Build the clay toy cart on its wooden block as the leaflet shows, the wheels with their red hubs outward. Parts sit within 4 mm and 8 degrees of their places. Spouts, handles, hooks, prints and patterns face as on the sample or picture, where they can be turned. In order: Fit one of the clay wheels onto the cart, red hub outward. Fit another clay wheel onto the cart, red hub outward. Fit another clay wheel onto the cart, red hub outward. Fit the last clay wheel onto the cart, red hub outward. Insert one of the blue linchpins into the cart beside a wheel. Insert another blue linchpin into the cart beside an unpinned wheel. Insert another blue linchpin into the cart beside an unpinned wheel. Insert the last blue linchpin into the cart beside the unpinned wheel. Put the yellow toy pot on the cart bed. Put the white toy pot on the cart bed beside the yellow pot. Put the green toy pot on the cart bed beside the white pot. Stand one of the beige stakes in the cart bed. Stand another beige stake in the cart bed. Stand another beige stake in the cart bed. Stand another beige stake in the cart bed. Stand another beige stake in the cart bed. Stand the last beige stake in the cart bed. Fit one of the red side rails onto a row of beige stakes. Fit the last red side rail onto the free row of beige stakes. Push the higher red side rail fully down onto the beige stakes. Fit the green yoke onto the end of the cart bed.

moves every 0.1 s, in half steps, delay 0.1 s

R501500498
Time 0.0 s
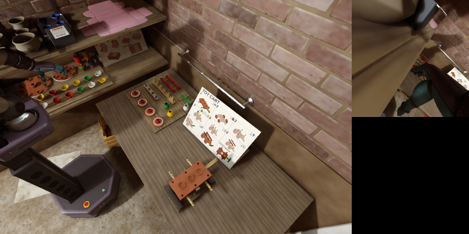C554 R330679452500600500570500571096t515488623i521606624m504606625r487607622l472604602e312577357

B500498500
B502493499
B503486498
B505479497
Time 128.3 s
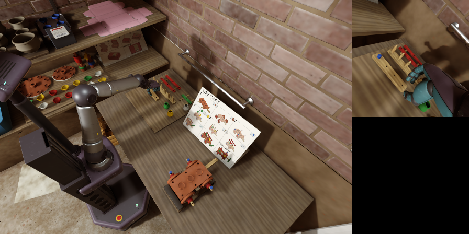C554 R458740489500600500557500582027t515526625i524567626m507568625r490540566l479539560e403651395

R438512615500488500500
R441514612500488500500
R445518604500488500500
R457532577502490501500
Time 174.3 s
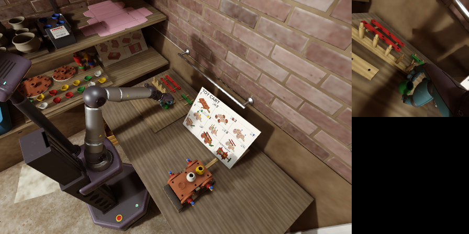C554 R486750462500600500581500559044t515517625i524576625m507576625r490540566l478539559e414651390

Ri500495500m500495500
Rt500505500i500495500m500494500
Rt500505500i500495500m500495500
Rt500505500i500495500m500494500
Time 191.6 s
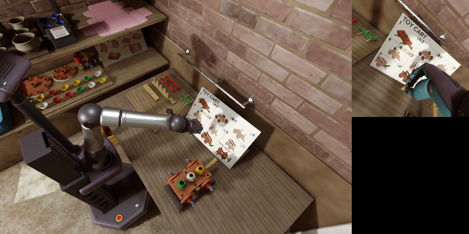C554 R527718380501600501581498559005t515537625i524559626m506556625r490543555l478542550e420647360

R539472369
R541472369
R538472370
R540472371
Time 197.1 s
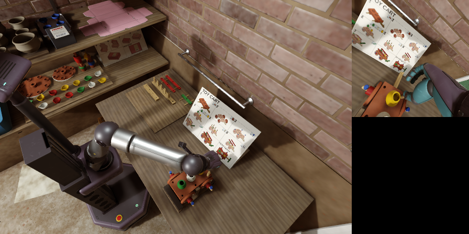C554 R539710342504600503582495558027t515526625i524567625m506568625r490540566l478539560e433654348

R452520627499504502500
R453520626
R454520626499504502500
R453520626
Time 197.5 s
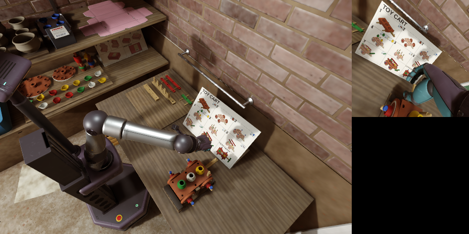C554 R531714364503600502583496556027t515526625i524567625m506568625r490540566l478539560e423648356

R454520626500504500500
R453520626500504500500
R454520626500504500500
R453520626499504502500
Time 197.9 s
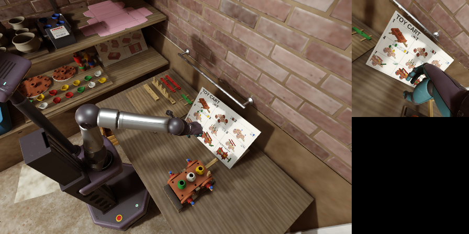C554 R523718389502600502584497553027t515526625i524567625m506568625r490540566l478539560e415646361

R454520626
R454520626500504500500
R454520626500504500500
R453520624500504500500
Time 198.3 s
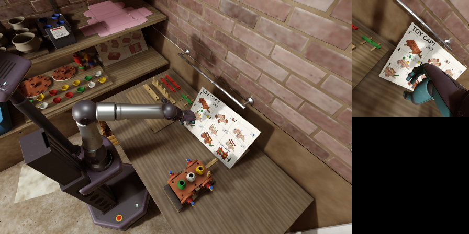C554 R515722412502600502586498551027t515526625i524567625m506568625r490540566l478539560e412645365

R453520624500504500500
R453522624500504500500
R454522626500504500500
R454520626499504502500
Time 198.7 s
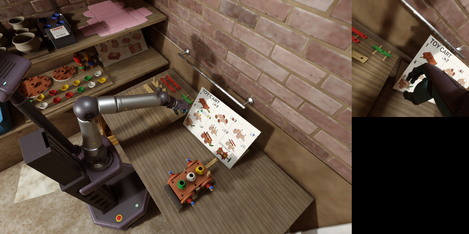C554 R508726431502600501587498550027t515526625i524567625m506568625r490540566l478539560e413646372

R454520626499504502500
R455520625500504500500
R455520625500504500500
R455520625500504500500
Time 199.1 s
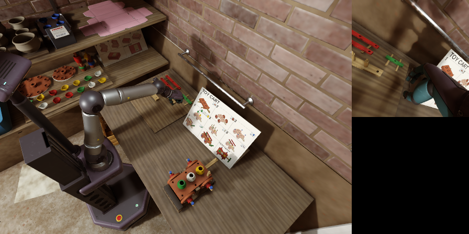C554 R500730454501600500588499548027t515526625i524567625m506568625r490540566l478539560e415649382

R455520625500504500500
R455520625500504500500
R456520623500504500500
R462528604500504500500
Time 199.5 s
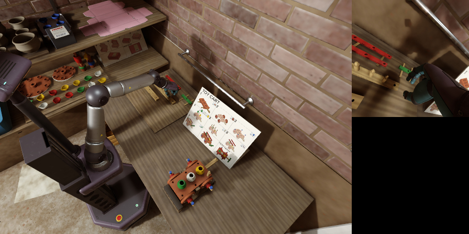C554 R493733476501600500589500546027t515526625i524567625m506568625r490540566l478539560e415654396

R472540573
R485552539500502500500
R493556515502502501500
R497554501
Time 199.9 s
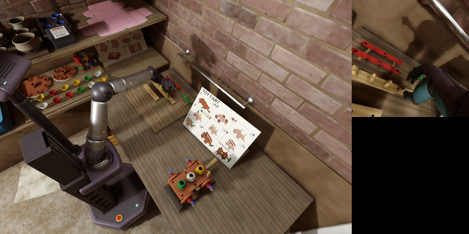C554 R489743487500600500590500544027t515526625i524567625m506568625r490540566l478539560e416659405

R499548497
R499536497
hold
hold
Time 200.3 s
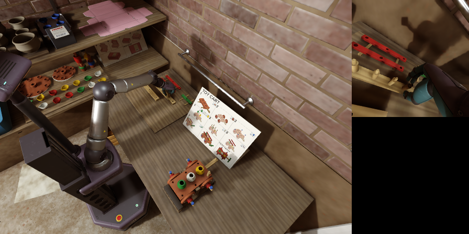C554 R489749487500600500590500544027t515526625i524567625m506568625r490540566l478539560e416661407

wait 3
R502498496
R502498495
hold
hold
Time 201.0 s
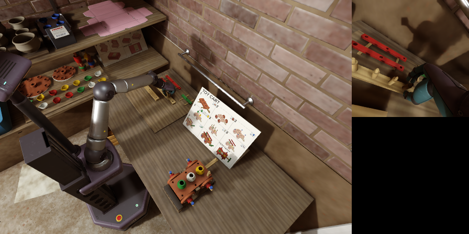C554 R489749486500600500590500544027t515526625i524567625m506568625r490540566l478539560e416661407

hold
Rt500507500i500495500m500495500
hold
Ri500494500m500495500
Rt500506500i500494500m500495500
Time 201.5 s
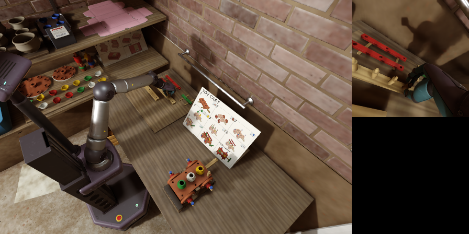C554 R489749486500600500590500544016t515532625i524563626m506563625r490540566l478539560e417661407

Rt500506500i500494500m500495500
Rt500506500i500494500m500495500
Rm500495500
Rt500501499i499499499m500497500
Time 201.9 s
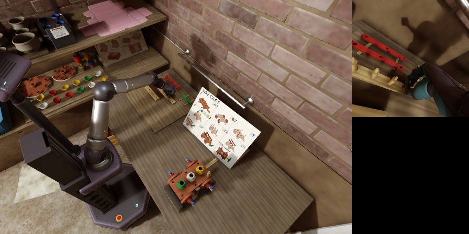C554 R489749486500600500590500544007t515535626i524558626m506558626r490540566l478539560e417661407

Rt501508498i499497499m500498499
Rt501513496i499495498m500497498r500500498l501501498
Rt501516495i499493498m500496497r500500497
Rt501514495m500495497l501501497
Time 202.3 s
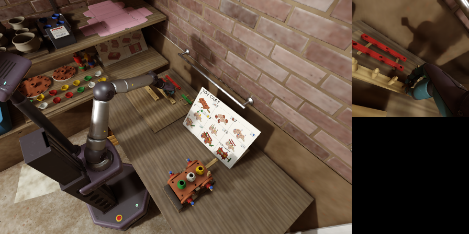C554 R489749486500600500590500544005t515538625i524558626m506558626r490540564l479540558e417661407

Ri498492497m500494497r500500497
Rt501512496r500500497l500500498
Rl500500498
Rr500500497l500500498
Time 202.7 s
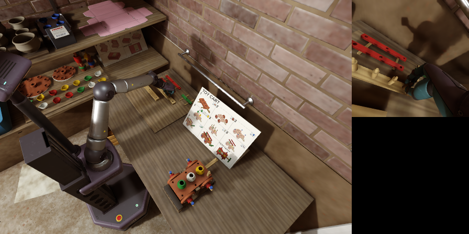C554 R489749486500600500590500544005t515538625i524557626m506558625r490540561l479540555e417661407

R499496497
R499478497t502512496r500501497l500501498
R501456494
R505436480
R509430460r500501498l500501498
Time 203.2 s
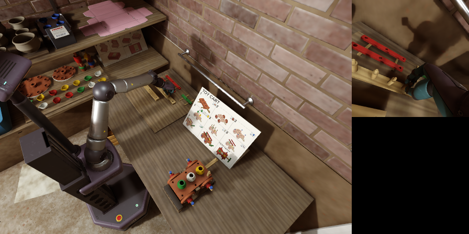C554 R490743485500600500590500544005t515538625i524557626m506558625r490541558l478541553e416659405

R516440426
R523454394
R529466373r499501499
R529470366
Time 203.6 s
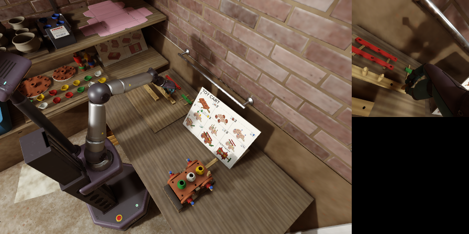C554 R493735473500600500590500544005t515538625i524557626m506558625r490542556l478542551e414652392

R529470366
R529470366
R529470366
R529470366
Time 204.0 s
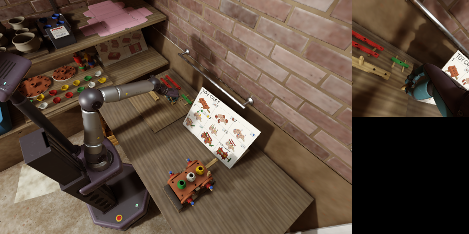C554 R498730449500600500590500544005t515538625i524557626m506558625r490542556l478542551e411647378

R529470366501500498500
R529470366
R529470366
R529470366
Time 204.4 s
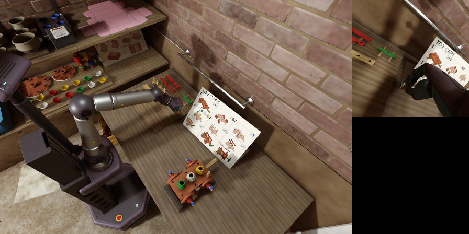C554 R503725426501600501590499544005t515538625i524557626m506558625r490542556l478542551e406644368

R529470366
R529470366
R529470366498500499500
R528468368
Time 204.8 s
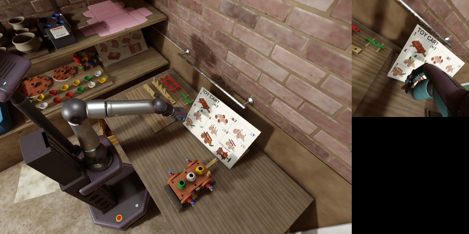C554 R509719400501600501590499544005t515538625i524557626m506558625r490542556l478542551e402644364

R528468368
R529470366
R529470366
R529472366
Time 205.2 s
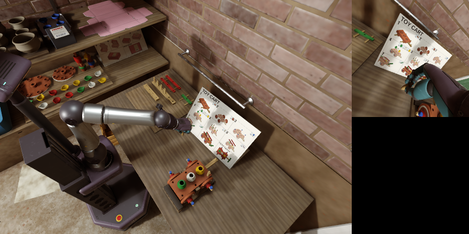C554 R513715379501600500590499544005t515538625i524557626m506558625r490542556l478542551e404644362

R528470368501498498500
R528470368
R527470367
R527472367
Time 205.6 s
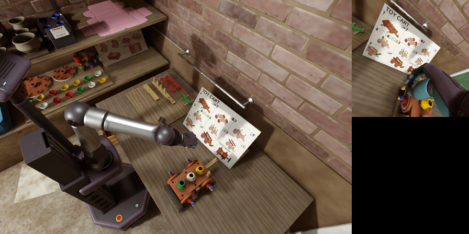C554 R519709356502600501590498545005t515538625i524557626m506558625r490542556l478542551e411645360

R528472368
R528472368
R529474366
R526484374
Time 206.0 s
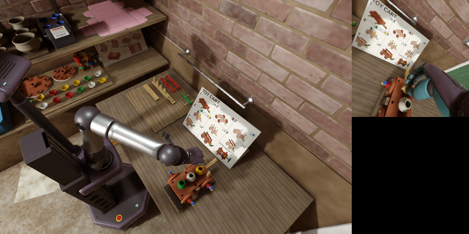C554 R524705333502600501589498545005t515538625i524557626m506558625r490542556l478542551e422648355

R520522406
R510560443
R504574477501500498500
R499564493
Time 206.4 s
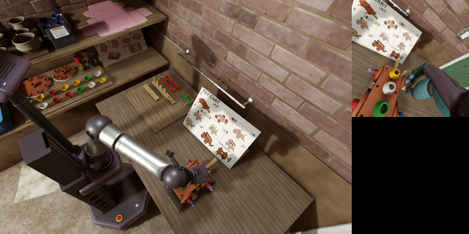C554 R527711317502600501589498545005t515538625i524557626m506558625r490542556l478542551e430652349

R497536501
hold
Rt503512496r500501500
hold
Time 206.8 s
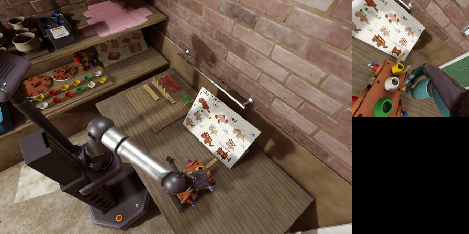C554 R527716317503600501590497545005t515538625i524557626m506558625r490542556l478542551e430652349

hold
hold
hold
R497500503
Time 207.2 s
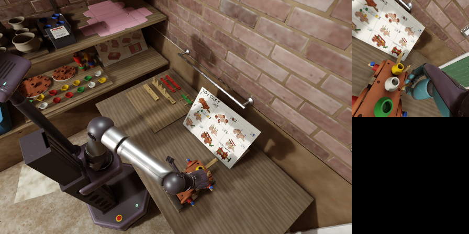C554 R527716317503600501589497545005t516538625i524557626m506558625r490543556l478542551e430652349

hold
hold
hold
hold
R496510498501500498500
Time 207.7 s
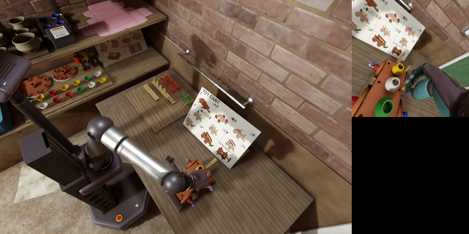C554 R527716317503600501589497545005t516538625i524557626m506558625r490543556l478542551e430652349

R495522498502500496500
R495528498
R496524498
hold
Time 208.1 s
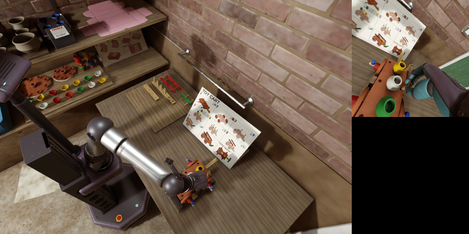C554 R527721317504600502589495545005t516538625i524557626m506558625r490543556l478542551e430652348

R498506499
hold
hold
hold
R498506499e506502505
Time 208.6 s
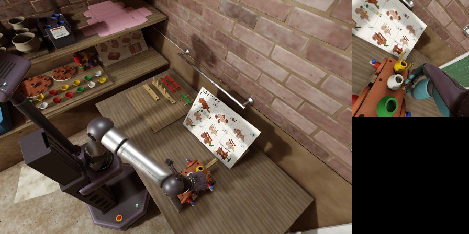C554 R527721317504600502589495545005t516538625i524557626m506558625r490543556l478542551e430652348

R498514499
hold
R497506501
hold
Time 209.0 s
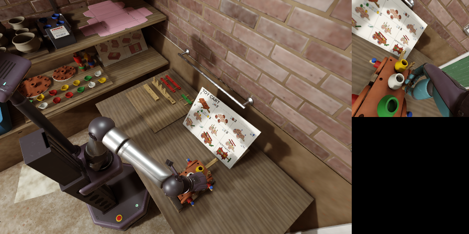C554 R527723317504600502589495545005t516538625i524557626m506558625r490543556l478542551e431652349

Rt501512496
hold
Rt501509497i499495498m500495498
Rt500503499i500498499m500498499
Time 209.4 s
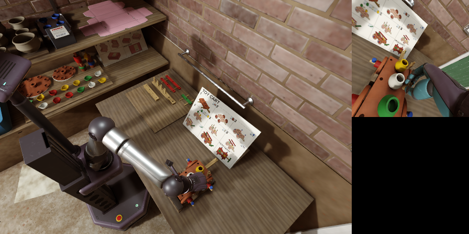C554 R527723317504600502589495545005t515538625i524557626m506558625r490543556l478542551e431652349

Rt500499500i500501500m500501500
Rt500497500i500503500m500503500
Rt500495500i500505500m500505500
Rt500488500i500511500m500512500r500498503l501498502
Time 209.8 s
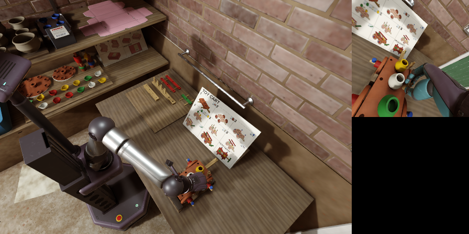C554 R527723317504600502589495545011t515534625i525560625m506561625r490543556l478542551e431652349

Rt500491500i499508500m500508500r500497504l500499503
Rm500504500r500498507l501498506
Rt500499500i499500500m500499500l500499503
Rr500499503l501498503
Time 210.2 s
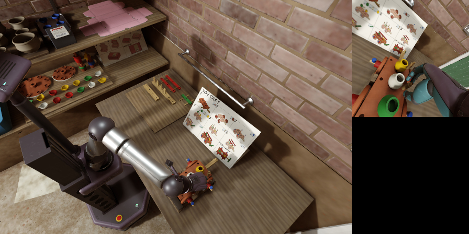C554 R527723317504600502589495545027t515526625i524568626m506568625r490540561l478540556e431652349

R497496501r500500502l501499503
R497478501r500500502
R497458501r500500502
R498436499r500500502
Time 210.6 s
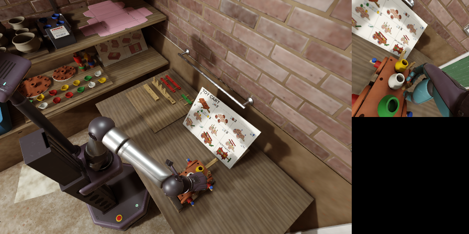C554 R527721317504600502589495545026t515526625i524567626m506567625r490540565l479539559e430652349

R498430505
R490442533
R481464566
R473488600
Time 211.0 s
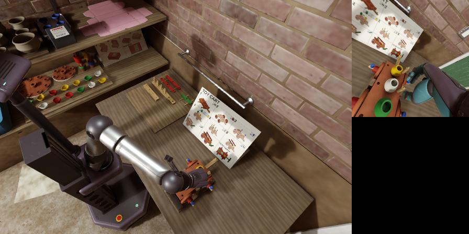C554 R526711320504600502589495544026t515526625i524567626m506567625r490540566l479539559e426650352

R469504618
R466514625499500502500
R465518627
R465518627
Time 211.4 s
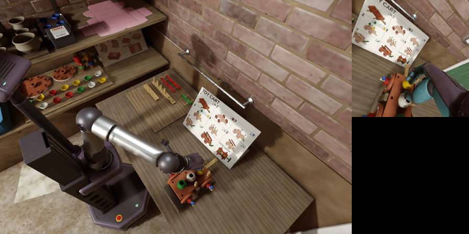C554 R521712340504600501590496544026t515526625i524567626m506567625r490540566l479539559e415646358

R466518629
R465518627
R467518628
R466518625
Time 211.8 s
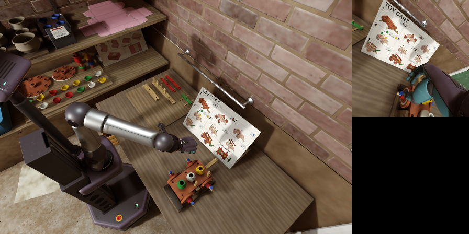C554 R515716365504600501590496544026t515526625i524567626m506567625r490540566l479539559e405644361

R465518627499500502500
R465518627
R467518628
R467518628
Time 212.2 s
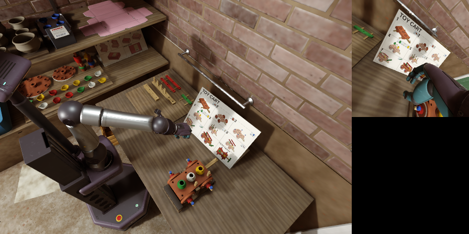C554 R509719388503600500590497544026t515526625i524567626m506567625r490540566l479539559e400643362

R468518626
R465518627
R466518625
R465518627501500503500
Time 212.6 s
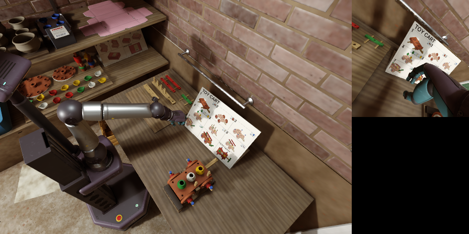C554 R504722408503600500590497544026t515526625i524567626m506567625r490540566l479539559e401643364

R468518626
R467518628
R468518626
R465518627
